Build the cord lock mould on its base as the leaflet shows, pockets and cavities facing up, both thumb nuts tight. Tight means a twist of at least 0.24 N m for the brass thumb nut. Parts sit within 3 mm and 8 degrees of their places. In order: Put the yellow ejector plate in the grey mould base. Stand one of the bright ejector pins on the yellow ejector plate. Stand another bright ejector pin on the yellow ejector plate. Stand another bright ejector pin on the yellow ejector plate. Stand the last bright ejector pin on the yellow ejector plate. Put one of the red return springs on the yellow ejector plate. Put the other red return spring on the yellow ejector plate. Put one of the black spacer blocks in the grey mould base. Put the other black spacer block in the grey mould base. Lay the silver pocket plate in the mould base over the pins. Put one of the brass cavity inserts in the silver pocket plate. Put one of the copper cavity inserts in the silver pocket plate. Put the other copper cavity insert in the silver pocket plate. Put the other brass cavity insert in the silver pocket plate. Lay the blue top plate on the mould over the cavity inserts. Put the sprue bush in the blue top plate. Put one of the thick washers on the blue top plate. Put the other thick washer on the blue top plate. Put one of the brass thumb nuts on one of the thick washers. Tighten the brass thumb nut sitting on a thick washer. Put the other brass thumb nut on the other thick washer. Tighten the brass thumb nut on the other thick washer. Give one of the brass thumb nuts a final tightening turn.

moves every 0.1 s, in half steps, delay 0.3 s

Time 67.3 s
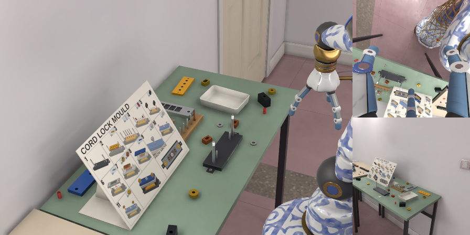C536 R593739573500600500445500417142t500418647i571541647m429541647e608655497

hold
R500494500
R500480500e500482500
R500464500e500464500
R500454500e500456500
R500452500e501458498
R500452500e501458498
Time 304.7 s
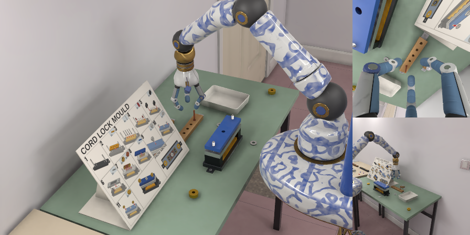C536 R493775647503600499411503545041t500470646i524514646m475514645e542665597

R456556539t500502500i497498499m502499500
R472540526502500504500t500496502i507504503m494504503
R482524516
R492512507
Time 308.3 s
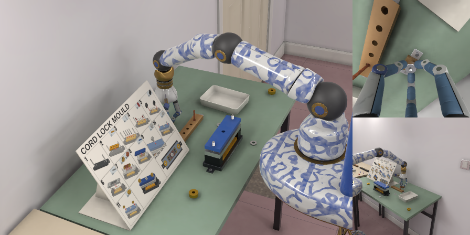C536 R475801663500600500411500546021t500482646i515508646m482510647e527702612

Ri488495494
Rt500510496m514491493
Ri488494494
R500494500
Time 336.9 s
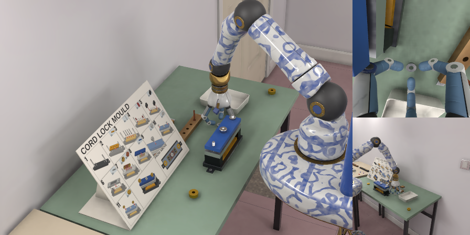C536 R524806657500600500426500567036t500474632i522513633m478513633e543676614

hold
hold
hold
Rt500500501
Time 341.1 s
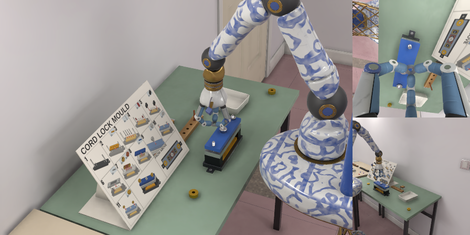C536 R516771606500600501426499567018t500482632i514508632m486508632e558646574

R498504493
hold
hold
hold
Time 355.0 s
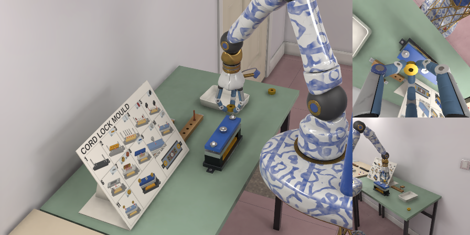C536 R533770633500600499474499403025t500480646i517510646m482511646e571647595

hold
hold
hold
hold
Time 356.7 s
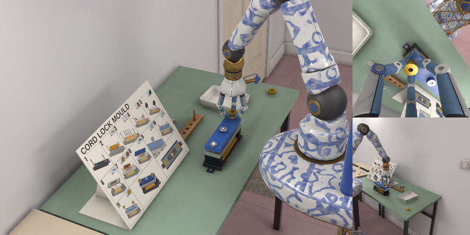C536 R535779636500600501479502402025t500480646i517510646m482511646e568651600

R500504500500508500500
R500504500500546500500
R500504500500588500500
R500504500500610500500e469504481
R502504501500614500500
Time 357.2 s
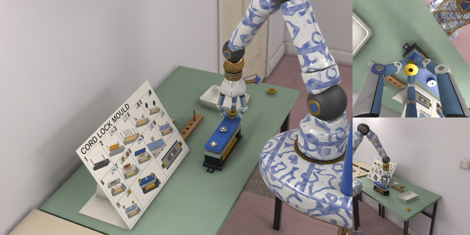C536 R535779636500600502477502403025t500480646i517509646m482511646e567651600

R502504501499614502500
R502504501499614502500
R502504501498614499500
R503504500498616499500m513487492
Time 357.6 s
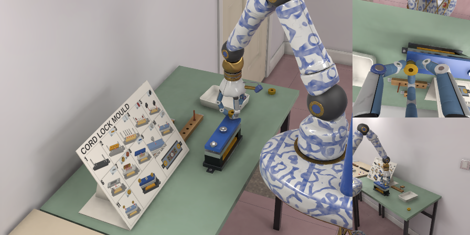C536 R534779636501600501412502452024t500480646i517509646m482511646e561651596

R503504500500616500500
R503504500500614500500e471508479
R503504500500614500500
R503504500500616500500
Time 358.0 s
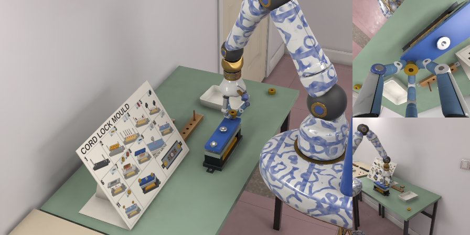C536 R534779636501600500403501523024t500480646i517510646m482511646e558652593

R503504500499614502500
R501504498499614502500
R502504497498616499500
R502504497498616499500
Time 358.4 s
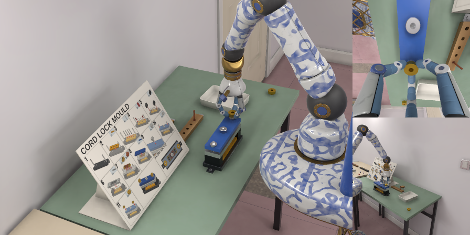C536 R534779636500600499461501592025t500480646i518509646m482511646e551654588

R502504497500614500500e466516475
R502504497500614500500
R500504497500614500500i484491492m512487493
R500504497499614502500
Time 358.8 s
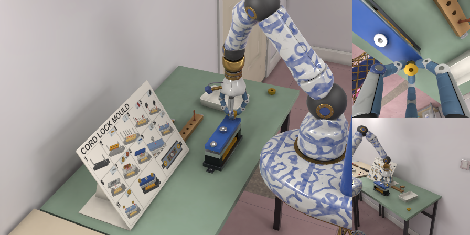C536 R534779636499600499533501594025t500480646i518509646m483511645e547655585

R500504497499616502500
R500504497498608499500
R500504497498566499500e475520480
R500504497500524500500
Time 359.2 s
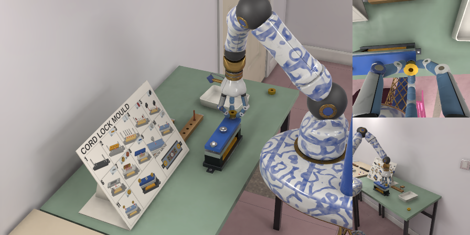C536 R535780636498600500596502528025t500480646i518509646m482511645e539659578

hold
hold
Rt500508497i492495496m506493497
Rt500499500i499500500m501500500
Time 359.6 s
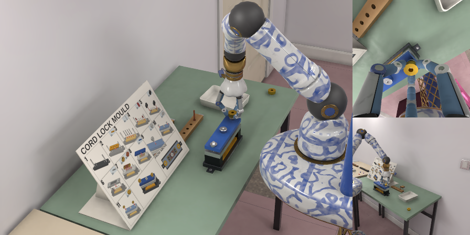C536 R535780636499600501599502488025t500480646i517509646m482511646e537662576

Ri501500500m499500500
Rt500499500i501501500m499501500
Rt500498500i501501500m498501500
Rt500497500i502501500m497501500
Rt500491500i508505500m492504500
Ri510506500
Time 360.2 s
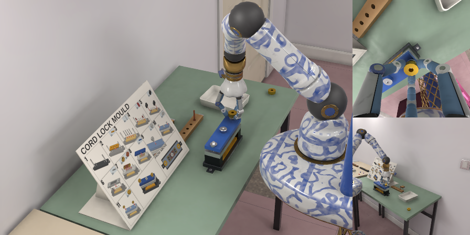C536 R535780636499600501599501488029t500477646i520511646m481512646e536662575

Ri507504500
Ri502502500m497501501
hold
hold
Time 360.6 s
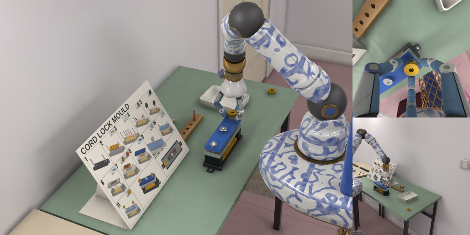C536 R535780636499600500599501488045t500469646i527515646m474515646e536662576

R514500508
R528500517
R531500519
R526500516
R525500507
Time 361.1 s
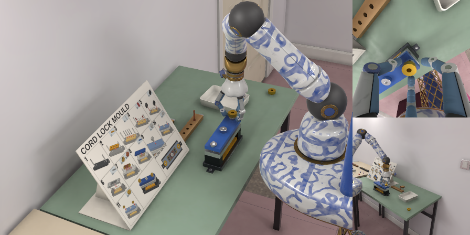C536 R537780638499600500599501488048t500468646i528516646m472516647e537662578

R527500498
R526500490t500505499
R523500480t500508499
R516500470t500509499
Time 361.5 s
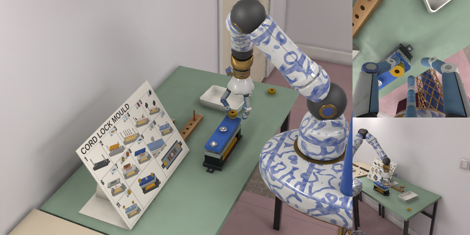C536 R542780640498600500599502488051t500463647i528516646m472516647e538661580

R510502462498498499500t500509498
R500502454t500512497
R494502447t500515497
R483502444t500516496
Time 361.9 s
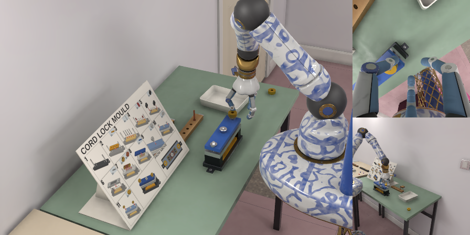C536 R546780639498600502599502484053t500460648i528516646m472516647e541659580

R499496492500500500500i502500501m499501500 B500500500
R505496491500498500500t500516495i502500500
hold
Rt500502499
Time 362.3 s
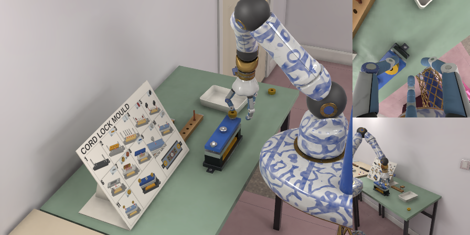C536 R545780639499600504598502478052t500463648i528516646m472516647e540658577

Rt500497501m499500500
R498500499t500494502
R506498499t500492502
R514494501498498499500t500491503
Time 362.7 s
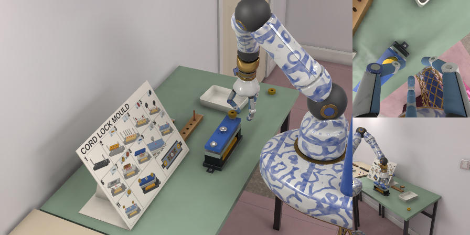C536 R546780637499600504598502479044t500478643i529516646m471517647e541658578

R516488502496498499500t500491502
R513480503496500499500
R504476501496500499500t500497501
R498474499497498498500
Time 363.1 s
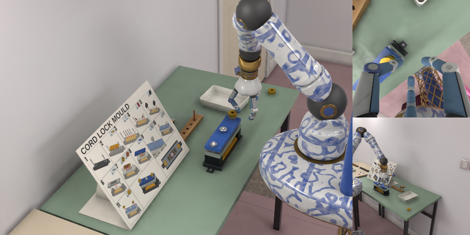C536 R548779637499600503598502480049t500470646i530517646m471517647e541658578

R494482498497464498500
R496492499498420499500
R494496501500396500500
R492496501501390498500
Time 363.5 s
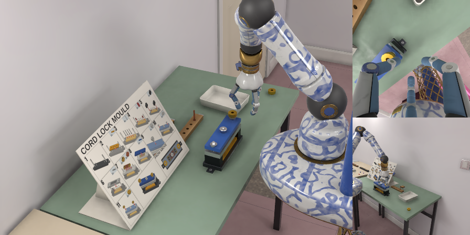C536 R549774637500600500599500484052t500466647i530517646m470517647e543656577

R488496499501388498500
R486496499500388500500
R484496498500390500500
R483498499500392500500
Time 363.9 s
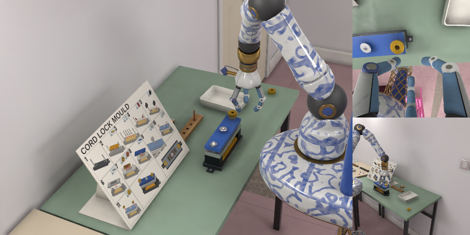C536 R547773637501600500576499565052t500466647i530516646m470517647e552651581

R481498498500390500500
R480496500500388500500
R481498498500390500500e511498511
R481500498500392500500
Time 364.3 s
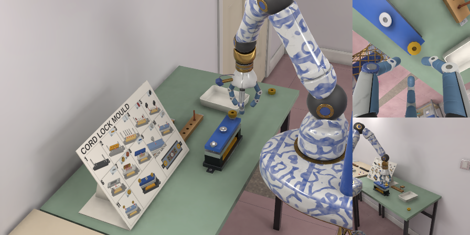C536 R543772637500600500504500600052t500466647i530516646m470517647e557649584

R481500498500390500500
R481500498500390500500
R481502498500390500500
R484502498500390500500
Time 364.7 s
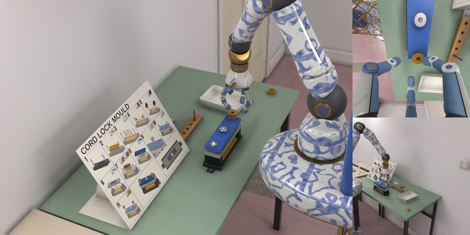C536 R539772637500600500437500577052t500466647i530516646m470517647e559649586

R487502500500390500500
R490502500500390500500
R491502498500388500500
R493500499500390500500
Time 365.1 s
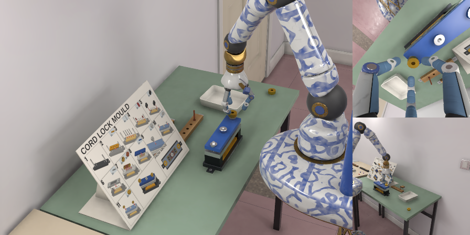C536 R535772636500600500400500506052t500466647i530516646m470517647e562648589

R497500500500390500500
R500500500500390500500
R501500498500392500500
R500500500502390501500e514500508
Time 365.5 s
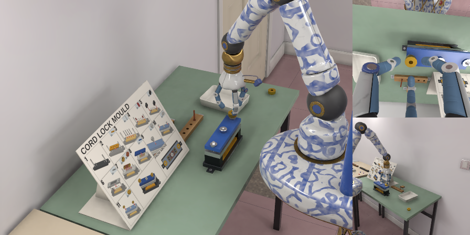C536 R534773636500600500428500431052t500466647i530516646m470517647e565648593

R502500501502390501500
R502500501501390498500
R502498501501426498500
R500500500500472500500
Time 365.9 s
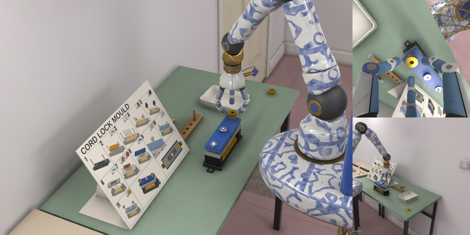C536 R534773636500600500512500401052t500466647i530516646m470517647e570649597

hold
R498500499500500500500
hold
hold
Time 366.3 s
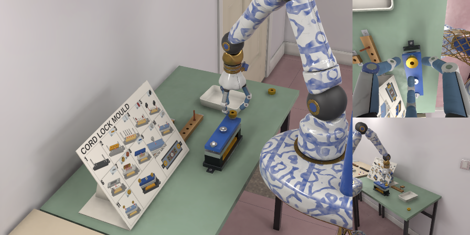C536 R534773636500600500543500410052t500466647i530516646m470517647e571649598

R500506500t500502500i499500500m502499500
R499512502t500506500i496498500m505498500
R499518502t500505500
R500522500t500502499i498499500m502499499
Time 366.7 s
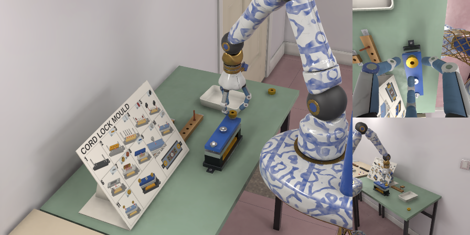C536 R534773636500600500544500410052t500466647i530516646m470517647e571649598

R500522500t500506498i492496498m508495497
R500518500t500501500i499500500m500499500
R500510500m499500501
R500506500i502501501
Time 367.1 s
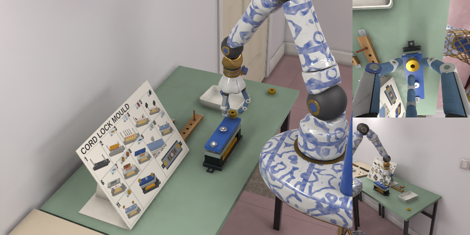C536 R533777636500600500543500410043t500471646i526515646m475515646e569650600

hold
Rt500499500
hold
hold
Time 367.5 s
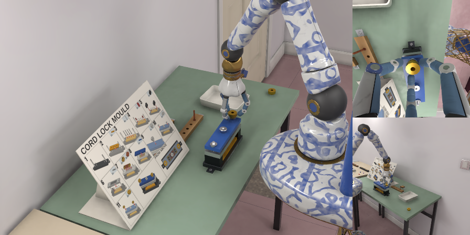C536 R533779636500600500544500410041t500472647i525514646m475514647e568652602

Rt500505500i496498500m505498500
hold
Rt500505500i496498500m505497500
Rt500505500i496497500m505497500
Rt500505500i501500500m505497500
Rt500505500i501500500m505497500
Rt500505500m501499500
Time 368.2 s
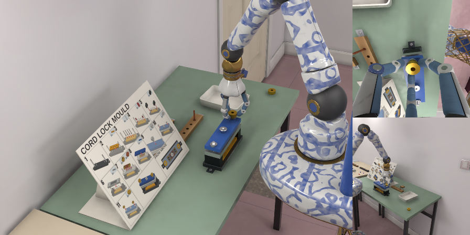C536 R533779636500600500544500410033t500476647i522513647m479512647e568652602

Rt500503500
Rt500505498i492495497m508495496
Rt500509495i485492493m515491492
hold
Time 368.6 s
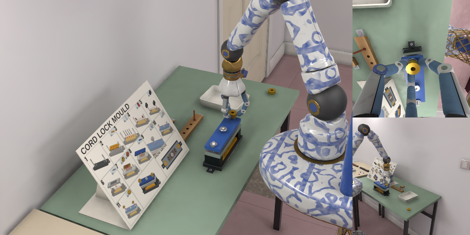C536 R533779636500600500544500410027t500482647i523513647m482510647e568652602

Ri487493494m514493493
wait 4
R502496501
hold
hold
R502498501t500511495i485492493m517492491
R500500500500508500500t500512494i483491492m518491490
R500500500500550500500t500513494i482490492m519491490
R502500501500594500500t500510495i484492493m516492492
R501500498499614502500t500509496i486493494m514493493
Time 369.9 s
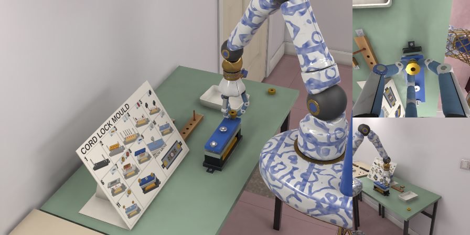C536 R533780636500600500543500410024t500483646i521512646m484509647e568652602

R501500498499620502500t500510495i484493493m515492492
R500500497500620500500t500512494i482493492m517492491
R498500496500620500500t500513493i481492491m518491490e469502475
R498500496500618500500i481493492
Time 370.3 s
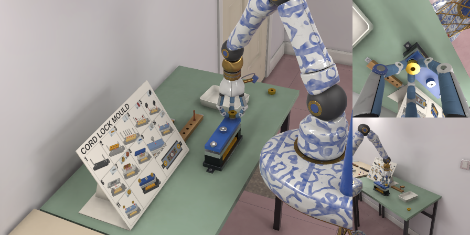C536 R534780637499600500466500406024t500482646i522511646m485509646e564651599

R498500496500618500500t500514494m517492491
R495498496499618502500
R495498496499618502500
R492500497499618502500
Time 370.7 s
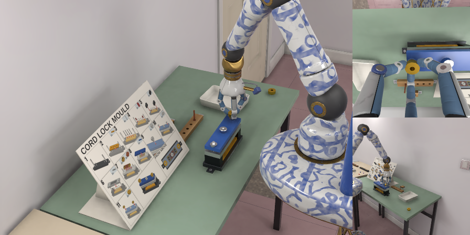C536 R534780637500600501406500467024t500481646i521510646m485507646e558652594

R492500497499620502500e465510473
R491500498500620500500t500516493i483495493m519495491e465510470
R491500498500618500500e468512472
R490500500500618503500
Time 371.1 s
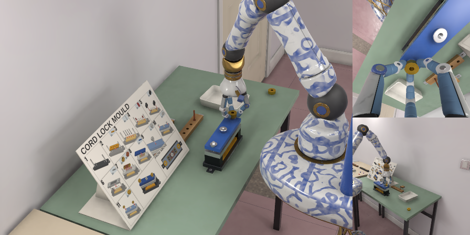C536 R535780637500600500409500542024t500480647i520510646m483506646e555653591

R490500500500620503500i486493493m521496490
R489500501500620500500
R490500503500618500500
R490500503502618501500
